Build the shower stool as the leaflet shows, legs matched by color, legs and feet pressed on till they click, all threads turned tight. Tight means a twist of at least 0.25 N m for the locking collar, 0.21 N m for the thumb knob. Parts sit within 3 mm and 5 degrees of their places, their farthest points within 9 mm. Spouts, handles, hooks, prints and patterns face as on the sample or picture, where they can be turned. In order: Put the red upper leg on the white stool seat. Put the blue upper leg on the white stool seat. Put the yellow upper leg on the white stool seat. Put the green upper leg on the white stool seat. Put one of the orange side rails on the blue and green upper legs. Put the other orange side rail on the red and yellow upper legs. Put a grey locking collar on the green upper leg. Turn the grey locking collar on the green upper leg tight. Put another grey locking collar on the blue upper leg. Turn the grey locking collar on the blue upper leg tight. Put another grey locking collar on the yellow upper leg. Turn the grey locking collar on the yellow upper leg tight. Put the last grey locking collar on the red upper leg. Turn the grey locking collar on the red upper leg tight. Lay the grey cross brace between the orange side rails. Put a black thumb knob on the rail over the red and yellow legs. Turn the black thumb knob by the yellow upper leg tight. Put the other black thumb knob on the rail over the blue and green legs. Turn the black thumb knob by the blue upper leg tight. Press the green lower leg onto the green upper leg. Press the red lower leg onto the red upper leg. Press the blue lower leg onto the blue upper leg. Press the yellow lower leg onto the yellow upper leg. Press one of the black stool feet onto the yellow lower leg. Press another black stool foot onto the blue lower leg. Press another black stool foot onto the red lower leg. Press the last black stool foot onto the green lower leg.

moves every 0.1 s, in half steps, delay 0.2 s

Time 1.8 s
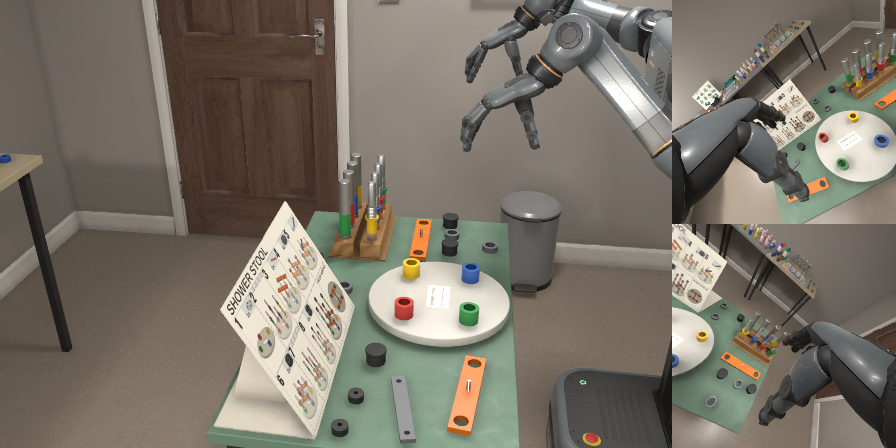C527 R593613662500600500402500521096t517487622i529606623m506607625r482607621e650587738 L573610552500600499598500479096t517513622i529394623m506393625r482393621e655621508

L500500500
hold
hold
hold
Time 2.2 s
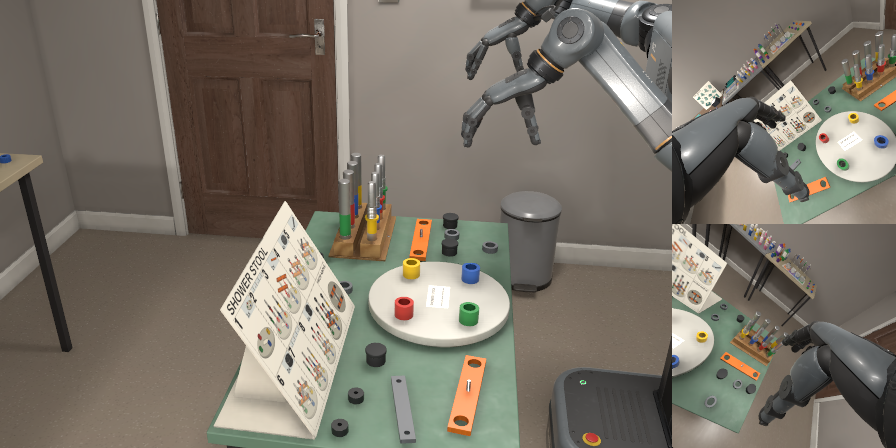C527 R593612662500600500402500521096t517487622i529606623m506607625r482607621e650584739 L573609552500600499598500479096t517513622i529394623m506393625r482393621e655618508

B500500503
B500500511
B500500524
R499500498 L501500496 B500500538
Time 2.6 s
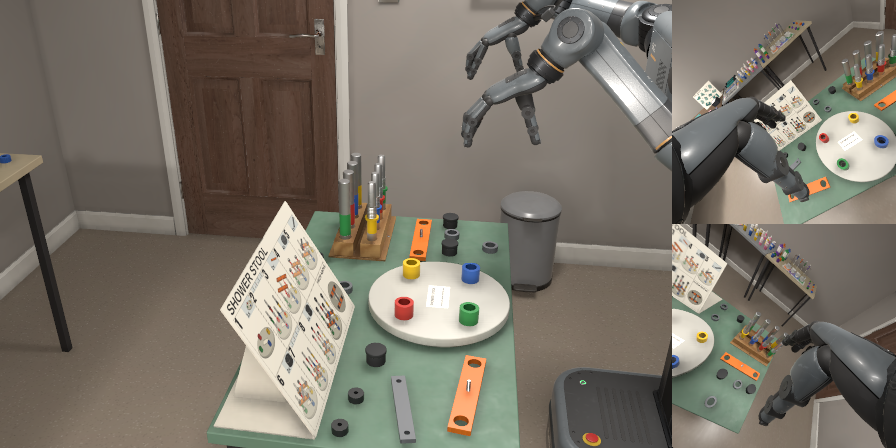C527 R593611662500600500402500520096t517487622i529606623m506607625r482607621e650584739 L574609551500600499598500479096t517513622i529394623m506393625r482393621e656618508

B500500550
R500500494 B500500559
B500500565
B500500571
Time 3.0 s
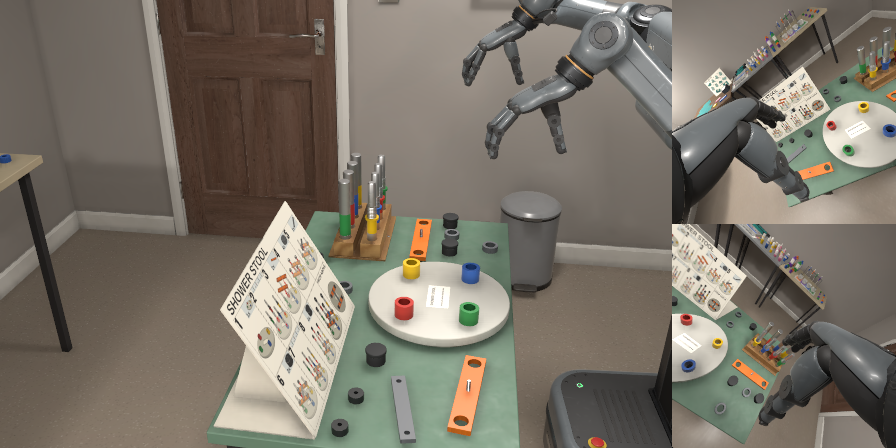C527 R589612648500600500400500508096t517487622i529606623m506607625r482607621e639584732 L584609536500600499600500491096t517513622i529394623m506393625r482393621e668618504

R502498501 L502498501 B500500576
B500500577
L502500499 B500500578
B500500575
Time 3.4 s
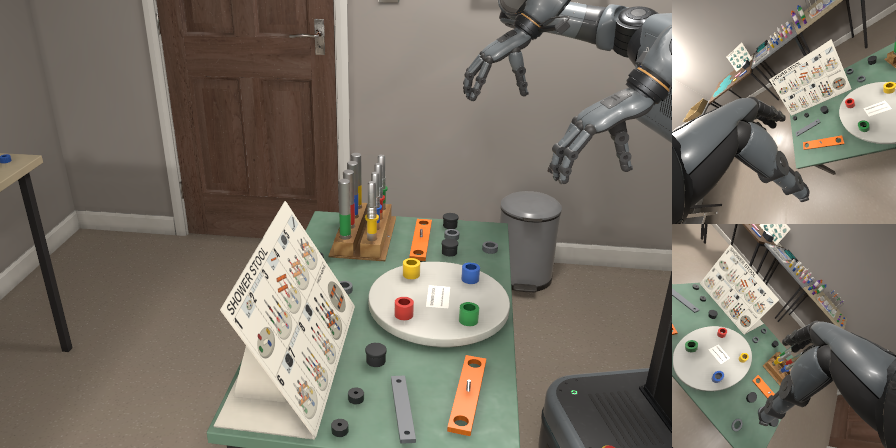C527 R587612622500600500401500487096t517487622i529606623m506607625r482607621e618584715 L606609511500600499599500513096t517513622i529394623m506393625r482393621e694619498

B500500571
B500500563
B500500555
B500500544
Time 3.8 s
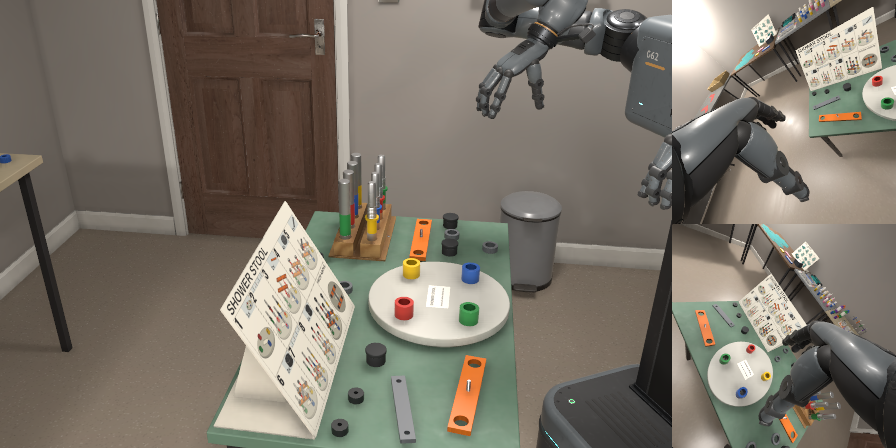C527 R591611595500600500406500465096t517487622i529606623m506607625r482607621e600584693 L633609492500600499594500535096t517513622i529394623m506393625r482393621e722619499

L498498501 B500500533
R499500504 B500500521
L497500503 B500500509
R496500505 L496500505 B506500496
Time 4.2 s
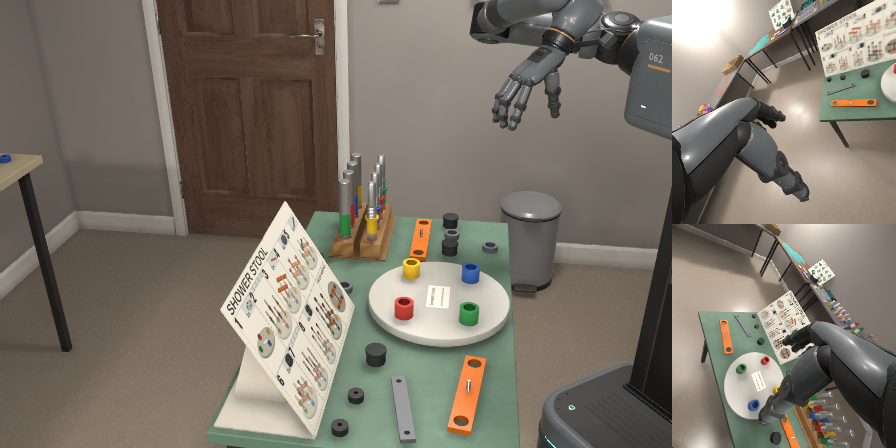C527 R595611581500600500411500454096t517487622i529606623m506607625r482607621e591584677 L651609483500600499589500546096t517513622i529394623m506393625r482393621e740619502

R497500503 B517500485
B530499474
R489506497 L487504496 B542499464
B552498458
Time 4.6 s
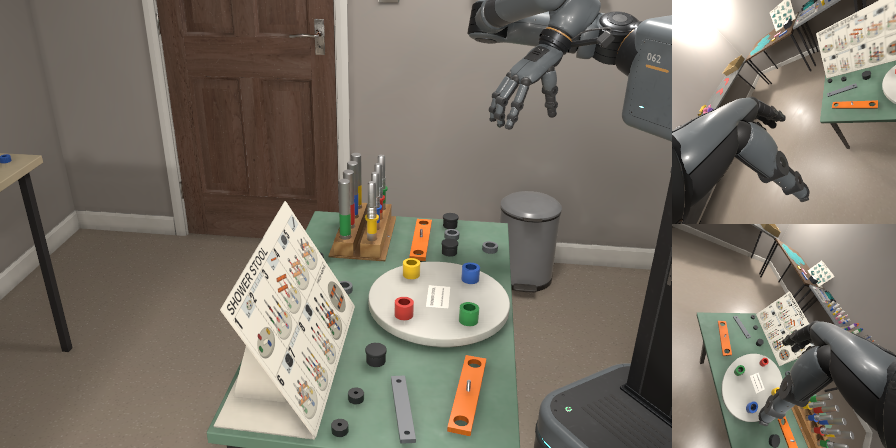C527 R592611582500600500411500455096t517487622i529606623m506607625r482607621e588584676 L645608483500600499589501545096t517513622i529394623m506393625r482393621e737618501

B558498453
R495500503 B561497451
L499498504 B561497451
B559497453
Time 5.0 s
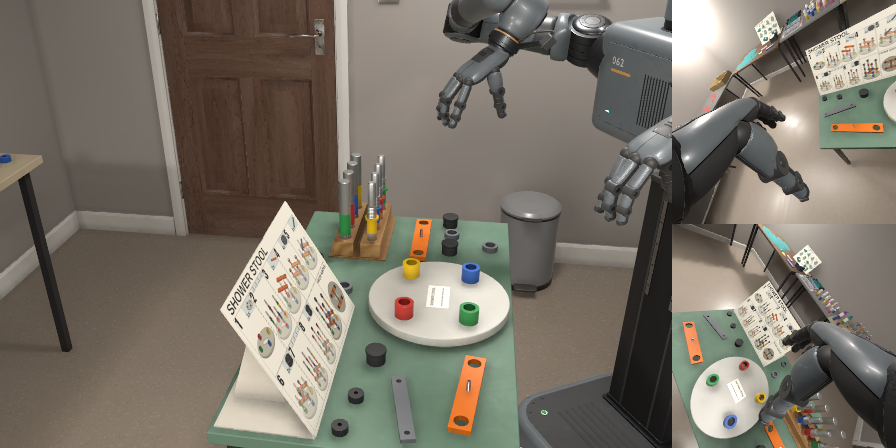C527 R564612587500600500405500467096t517487622i529606623m506607625r482607621e576584682 L604609482500600500595500532096t517513622i529394623m506393625r482393621e702618489

B553498459
B545498466
L508498500 B534499474
B521499483
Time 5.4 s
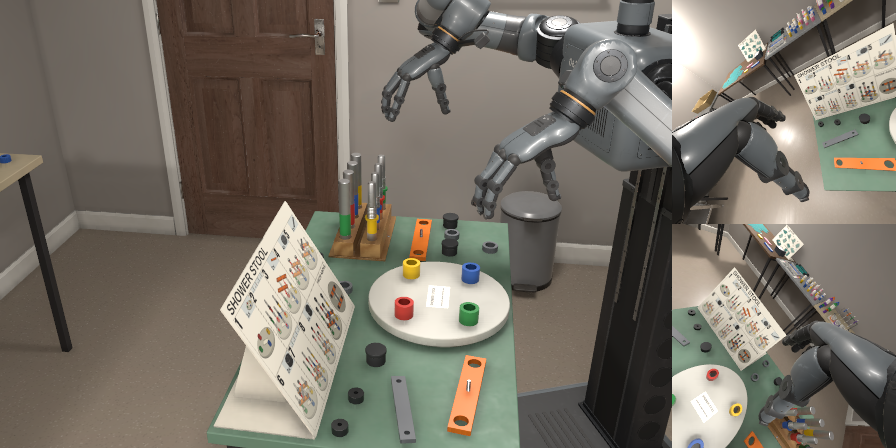C527 R537612598501600500402501481096t517487622i529606623m506607625r482607621e562584690 L562609488501600499598500519096t517513622i529394623m506393625r482393621e659618480

R513496500 L513494500 B509500494
L513494498
hold
R502498499
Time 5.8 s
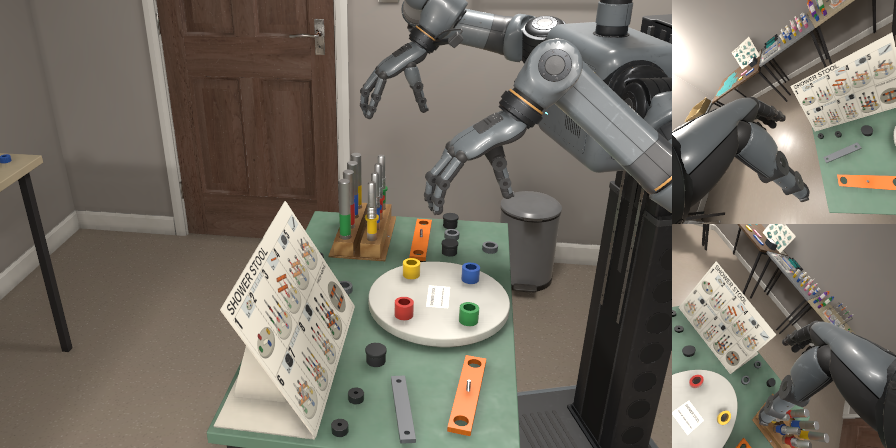C527 R529612602501600500401501485096t517487622i529606623m506607625r482607621e557584693 L549609491501600499599500515096t517513622i529394623m506393625r482393621e642618479

hold
hold
hold
hold
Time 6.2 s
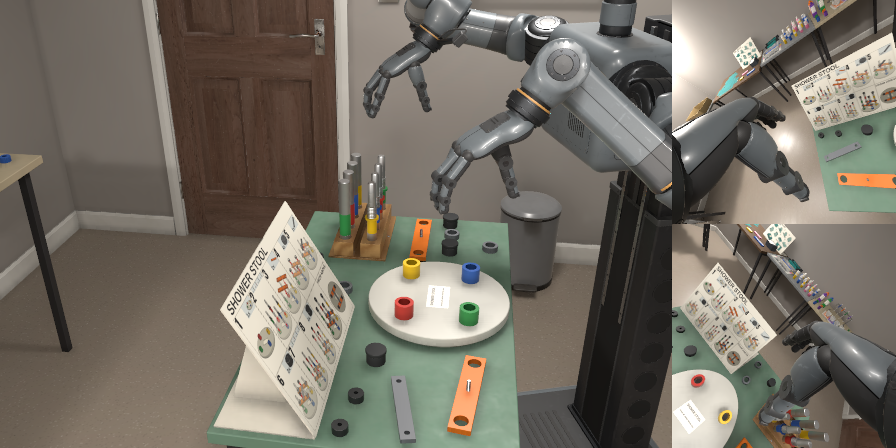C527 R530612601500600500401500485096t517487622i529606623m506607625r482607621e557584693 L551609491500600499599500515096t517513622i529394623m506393625r482393621e643618479

hold
hold
hold
Lr500502500
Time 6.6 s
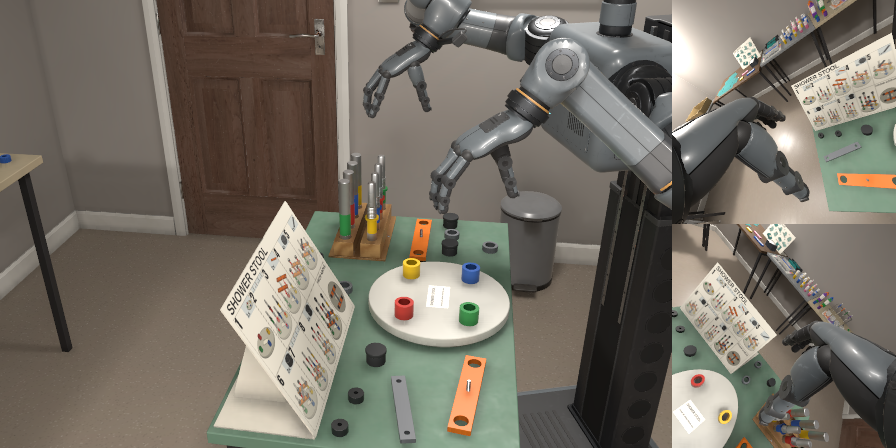C527 R531611601500600500401500485096t517487622i529606623m506607625r482607621e557584693 L551609491500600499599500515096t517513622i529394623m506393625r482393621e642618479

Lr502520501
Lr504551488
Lr505561459
Lr503541450
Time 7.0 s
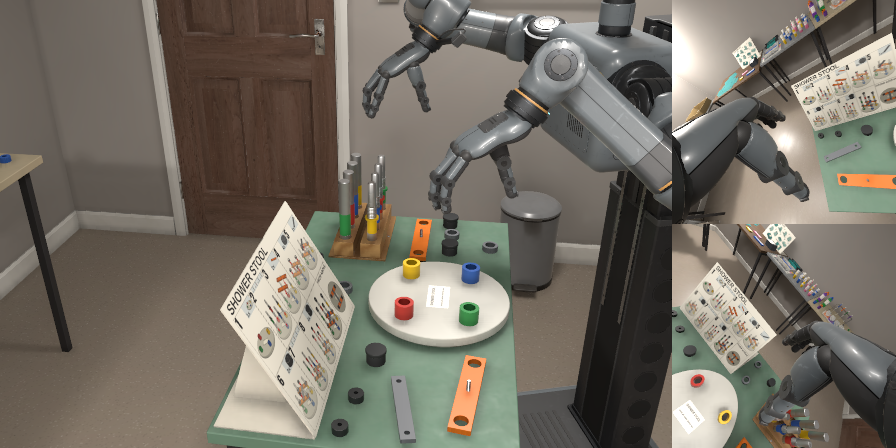C527 R530612602500600500401500485096t517487622i529606623m506607625r482607621e557584693 L550609491500600499599500515096t517513622i529394623m506393625r483407622e642618479

hold
hold
Lr500500494
R501500504 L499498504t500497501i500502501m500503500r500499496
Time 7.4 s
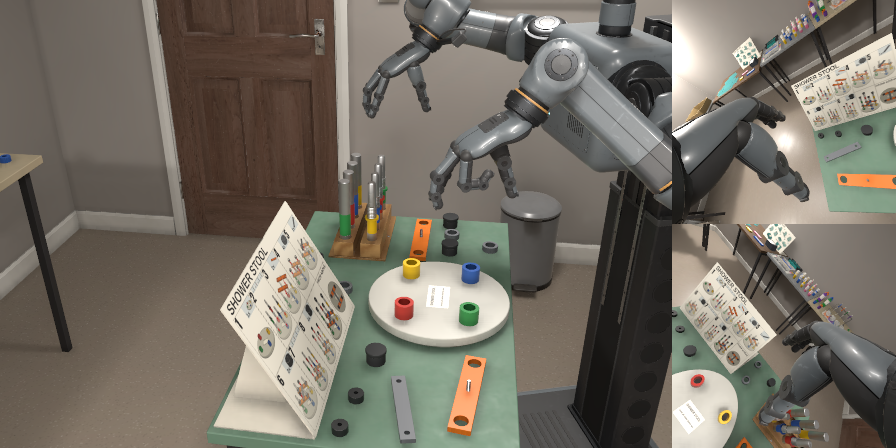C527 R530612602500600500401500485096t517487622i529606623m506607625r482607621e557584693 L550609491500600499599500515096t517513622i529394623m506393625r487460572e642618479

R499508523 L493490517t500492502i499508501m500508500
R496516547500502500500 L483484535t500488502i499511501m500512500
R494528574500504500500 L469490562500504500500t500490501i499512500m500512500r500500499
R493540590500508500500 L458502583500506500500t500489500i499511500m500512500
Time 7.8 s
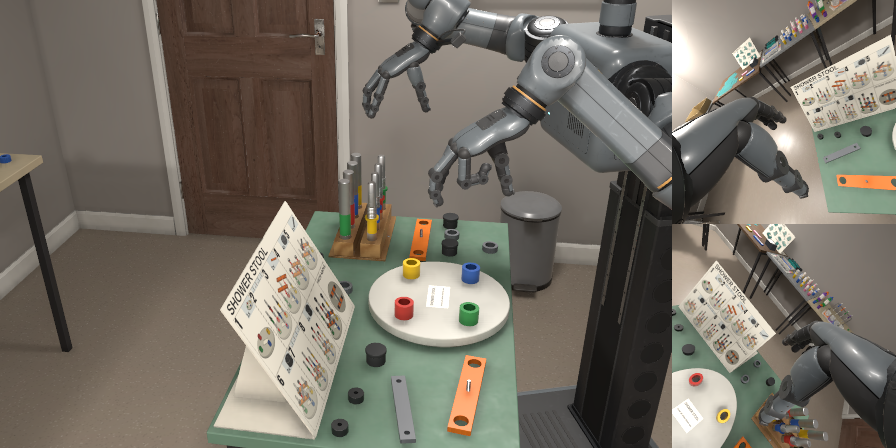C527 R530613604500600500401500485096t517487622i529606623m506607625r482607621e558584695 L549608493500600499599500515091t517507623i528400625m506399625r487459567e642617478

R495546599500512500500 L455514593500508500500t500491499i499512500m500512500
R494546601500514500500 L453522592500512500500t500490500i499512500m500512500
R493546598500514500500 L453526592501516502500t500489500i499512500m500512500
R494546596500514500500 L454528590501518502500t500489500i500505500m500510500
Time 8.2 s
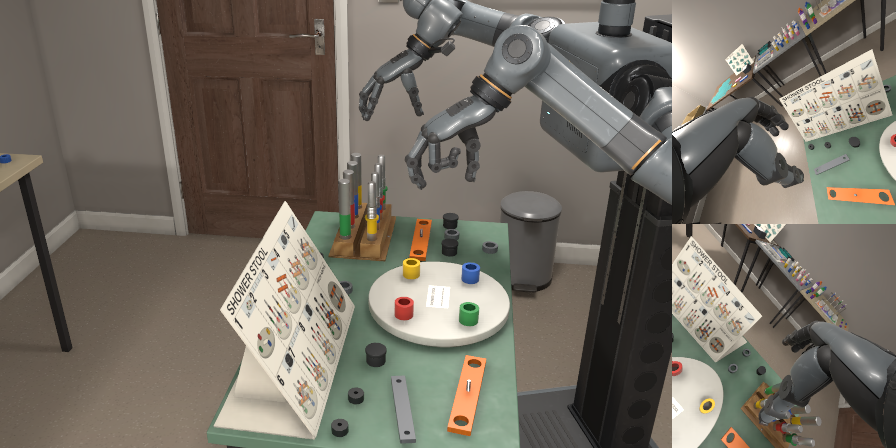C527 R529621624500600500400500492096t517487622i529606623m506607625r482607621e572585711 L540609511501600499600499510062t517494624i527416625m506415625r487459567e634609477

R495548599500516500500 L455530593502518501500t500490500i500505500m500505500
R492548600502516501500 L456528597502518501500t500499500
R492548600500516500500 L460528598501520502500t501485497i499512498m500509497r500500498
R492548600500516500500 L461530599501520502500t500498500i500501500m500501500r500501500
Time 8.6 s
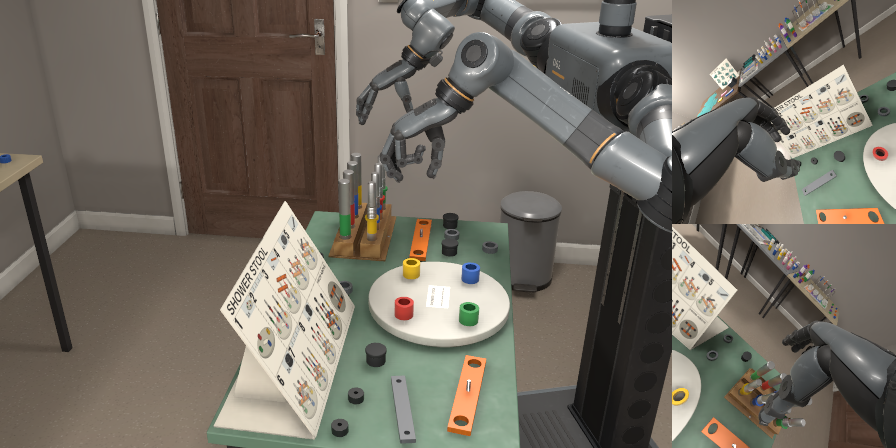C527 R527632646500600500400500504096t517487622i529606623m506607625r482607621e593578723 L530615530501600499600499497040t517481624i526425625m506426625r487459567e621606478

R492546600500514500500 L464530598501518502500t500489498i500505499m500505499r500500499
R493546598500514500500 L468530599501518502500t499505501i500496501m500497502r500500501
R495548599500516500500 L472532600500520500500m500497501
R492548600502516501500 L475532603500520500500m500497501
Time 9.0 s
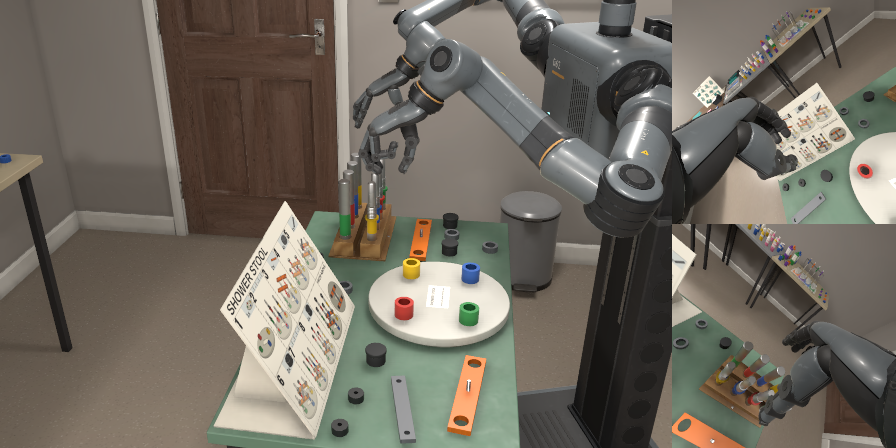C527 R525642667500600500401500515096t517487622i529606623m506607625r482607621e609567724 L522622551500600499599500483026t517473623i526431624m506430624r487460566e604610485

R492548600502516501500 L479530602502518501500
R492548600500516500500 L484530602502518501500
R495548599500514500500 L486530600501518502500
R496546597500514500500 L488530601499518502500
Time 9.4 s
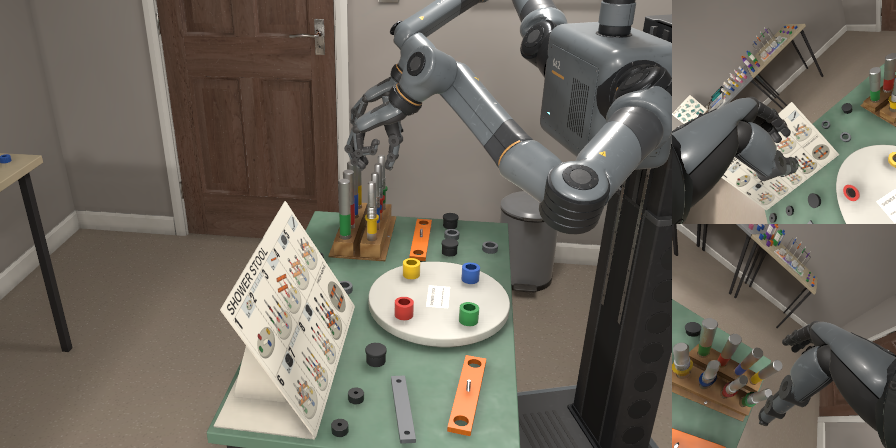C527 R524653689500600500404500527096t517487622i529606623m506607625r482607621e615562722 L516629574501600499595499469035t517479624i526427625m506427625r487460566e590615496

R495544593500512500500 L492530600500518500500
R493540584500508500500 L496530603502518501500
R495532565 L500530602501518502500e467504561
R497522545502502501500 L503530601501518502500
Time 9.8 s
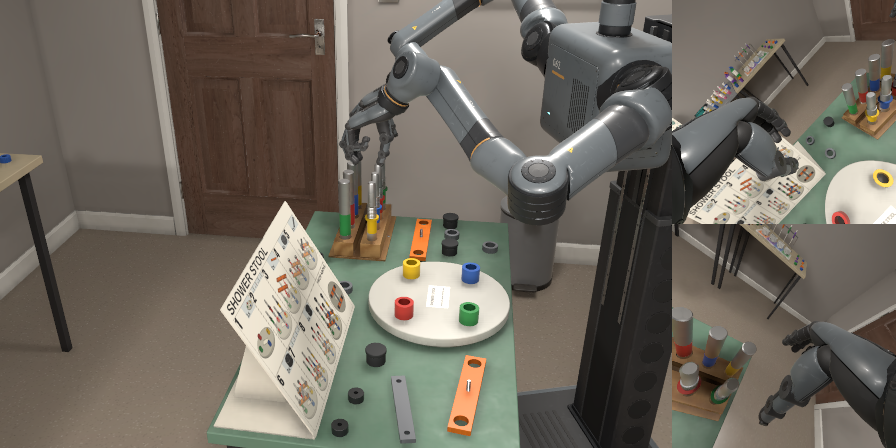C527 R522663710500600499406501535096t517487622i529606623m506607625r482607621e614562722 L514635596501600499590499456035t517479624i526427625m506427625r487460566e579617510

R501512523 L505528600502518501500
L509528601502518501500
R500498500 L513528600500518500500
L515530601500518500500
